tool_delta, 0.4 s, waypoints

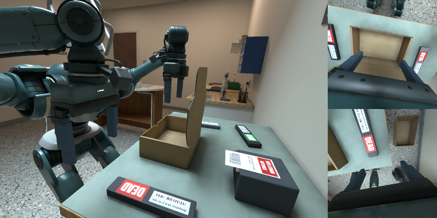R -133 152 268, -1 100 0, -34 0 -94, 99. L 42 110 551, 0 100 -1, 43 1 90, 106. Base. Camera 1153, 1 28 96, 100 -4 0

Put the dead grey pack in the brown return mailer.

R588469567500501500472 L487621547504498494482 B500500500
